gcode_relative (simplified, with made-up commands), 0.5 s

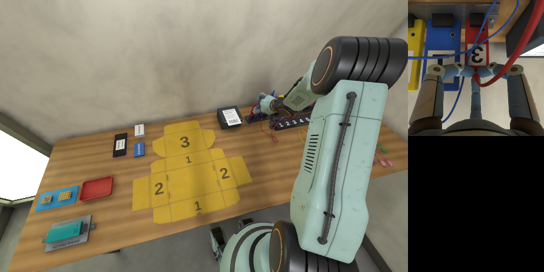R 594 -258 902, 74 0 -67, 34 86 37, 8, tips 0 -12 130, 9 5 130, -12 7 132. Base. Camera 43 193 1509, 56 -14 -82, -24 -97 0

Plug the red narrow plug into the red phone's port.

G91 G1 X3.2 Y-0.9 Z17.8 A-12.9 B9.0 C-6.2 S0.0
M100 (thumb) 0.0 3.2 -1.5
M100 (index) -2.9 -2.2 -2.0
M100 (middle) 3.5 -2.5 -2.1
